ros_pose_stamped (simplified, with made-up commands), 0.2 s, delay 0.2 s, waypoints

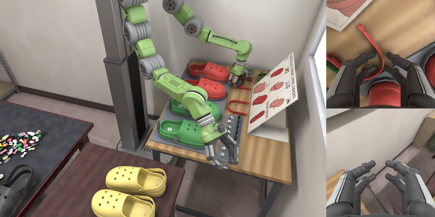R 581 -585 202, 63 -48 -61, -65 -76 -8, 21, tips 18 -19 147, 18 19 147, -18 19 147, -18 -19 147. L 550 177 10, 0 0 -100, -61 -80 0, 22, tips 18 19 146, 18 -19 147, -18 -19 147, -18 18 146. Base. Camera 557 -1125 898, -27 70 -66, 94 34 -3
right_pose: {position: {x: 0.5811, y: -0.5853, z: 0.2018}, orientation: {x: 0.836, y: -0.328, z: 0.423, w: 0.121}}
right_gripper: {position: 0.0215}
right_thumb: {thumb_x: 0.0184, thumb_y: -0.0186, thumb_z: 0.1469}
right_index: {index_x: 0.0184, index_y: 0.0189, index_z: 0.1468}
right_middle: {middle_x: -0.0184, middle_y: 0.0189, middle_z: 0.1468}
right_ring: {ring_x: -0.0184, ring_y: -0.0189, ring_z: 0.1468}
left_pose: {position: {x: 0.5496, y: 0.1767, z: 0.0099}, orientation: {x: 0.947, y: -0.320, z: -0.001, w: 0.001}}
left_gripper: {position: 0.0223}
left_thumb: {thumb_x: 0.0184, thumb_y: 0.0190, thumb_z: 0.1464}
left_index: {index_x: 0.0184, index_y: -0.0193, index_z: 0.1469}
left_middle: {middle_x: -0.0184, middle_y: -0.0192, middle_z: 0.1466}
left_ring: {ring_x: -0.0184, ring_y: 0.0178, ring_z: 0.1462}
base: {forward: 0.0000, left: 0.0000, turn_left: 0.000}

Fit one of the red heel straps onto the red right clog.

right_pose: {position: {x: 0.5806, y: -0.5855, z: 0.2021}, orientation: {x: 0.836, y: -0.328, z: 0.423, w: 0.121}}
right_gripper: {position: 0.0217}
right_thumb: {thumb_x: 0.0184, thumb_y: -0.0184, thumb_z: 0.1465}
right_index: {index_x: 0.0184, index_y: 0.0186, index_z: 0.1469}
right_middle: {middle_x: -0.0184, middle_y: 0.0186, middle_z: 0.1469}
right_ring: {ring_x: -0.0184, ring_y: -0.0186, ring_z: 0.1469}
left_pose: {position: {x: 0.5489, y: 0.1762, z: 0.0122}, orientation: {x: 0.947, y: -0.320, z: -0.002, w: 0.001}}
left_gripper: {position: 0.0210}
left_thumb: {thumb_x: 0.0184, thumb_y: 0.0191, thumb_z: 0.1461}
left_index: {index_x: 0.0184, index_y: -0.0186, index_z: 0.1464}
left_middle: {middle_x: -0.0184, middle_y: -0.0194, middle_z: 0.1467}
left_ring: {ring_x: -0.0184, ring_y: 0.0213, ring_z: 0.1470}
base: {forward: -0.0005, left: 0.0002, turn_left: 0.000}
